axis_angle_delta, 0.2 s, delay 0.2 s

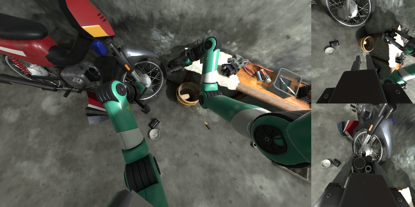R 375 -497 59, 63 8 -77, 35 -92 18, 61. L 376 -232 119, -10 -55 -83, -19 -81 56, 17. Base. Camera 229 -48 578, 19 -31 -93, -86 -51 0

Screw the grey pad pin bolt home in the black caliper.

right position: -4.0 -9.1 1.5; rotation: 0.61 -0.07 -0.79 9.7; gripper: 5.1
left position: 0.0 0.0 0.0; rotation: 0.71 0.45 -0.54 0.1
base: 0.0 0.0 0.0
